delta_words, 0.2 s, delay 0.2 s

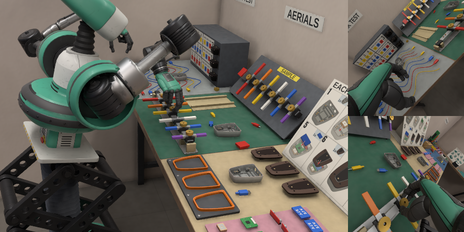R 16 597 1361, 0 100 0, 65 0 -76, 18, tips 14 32 123, 24 64 125, 5 64 125, -10 43 56, -22 42 51. L -237 498 1784, 0 100 0, -100 0 -5, 50, tips 15 -14 125, 24 -79 125, 7 -80 125, -10 -40 66, -21 -39 59. Base. Camera 670, 1 42 91, 100 -4 0

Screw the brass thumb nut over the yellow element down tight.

R right 1 up 2 near 1 ccw 34 open 6t500496500i500503500m500503500r500500500l501499501 L right 0 close 1t500501500m500500500r500500500l500500500 B500500500
